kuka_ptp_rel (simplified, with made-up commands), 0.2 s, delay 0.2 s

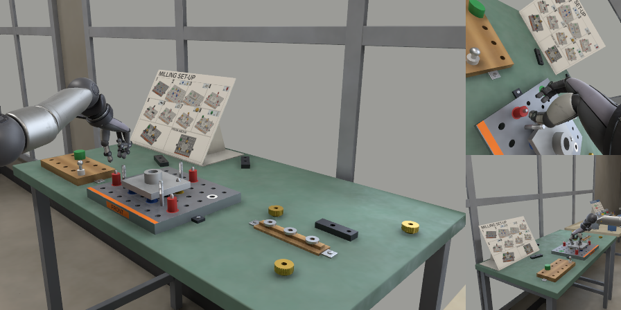R joints 145 112 34 129 58 65 -153, 410 -317 102, 0 0 -100, 100 0 0, 27, tips 13 19 104, 20 59 105, 5 59 105, -8 34 56. Torso joints 756. Base. Camera -369 -1129 421, 83 49 -28, 51 -86 0

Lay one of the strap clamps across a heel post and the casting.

PTP_REL {A1 -7.00, A2 -18.45, A3 0.69, A4 -7.48, A5 2.66, A6 -7.78, A7 15.61}
GRIP(36.7)
SET_torso({t1 -1.0})
